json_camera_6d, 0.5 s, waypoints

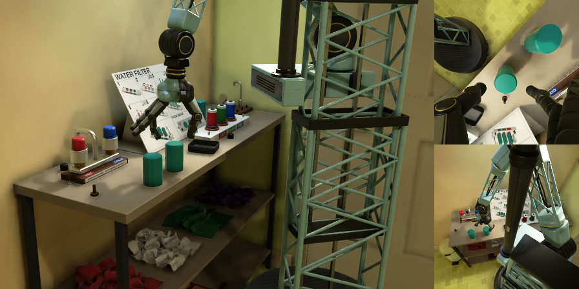R -136 -38 1510, -5 95 29, -96 3 -27, 83, tips 0 -55 176, 30 124 158, 0 51 178, -30 123 158. Camera 1400, 3 -95 -30
{"arm": {"position": [-0.136, -0.038, 1.510], "rotation": [0.265, 0.297, -0.918, -0.963, 0.028, -0.269], "gripper": 0.083, "thumb": [0.000, -0.055, 0.176], "index": [0.030, 0.124, 0.158], "middle": [0.000, 0.051, 0.178], "ring": [-0.030, 0.123, 0.158]}}

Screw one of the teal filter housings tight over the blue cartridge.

{"arm": {"position": [-0.136, -0.027, 1.512], "rotation": [0.263, 0.296, -0.918, -0.963, 0.026, -0.267], "gripper": 0.073, "thumb": [0.000, -0.050, 0.176], "index": [0.030, 0.125, 0.157], "middle": [0.000, 0.046, 0.178], "ring": [-0.030, 0.125, 0.157]}}
